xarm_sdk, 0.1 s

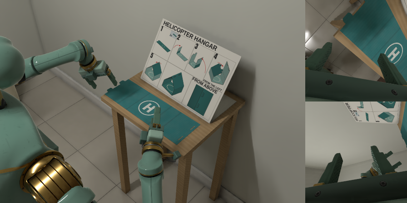R 529 -162 183, 76 63 15, 0 24 -97, 58. L 585 195 90, 34 -16 -93, 50 -81 32, 92. Base. Camera -66 -723 1008, 53 51 -68, 69 -72 -1
right.set_servo_cartesian([528.7, -161.8, 182.5, -81.1, 10.6, -49.0])
right.set_gripper_position(445)
left.set_servo_cartesian([585.0, 194.8, 89.6, 161.0, -11.2, 35.6])
left.set_gripper_position(711)
base.move(0.0, 0.0, 0.0)

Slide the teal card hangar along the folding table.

right.set_servo_cartesian([526.9, -168.0, 135.1, -91.4, 7.0, -56.6])
right.set_gripper_position(406)
left.set_servo_cartesian([624.0, 147.2, 71.0, 164.5, -15.9, 21.2])
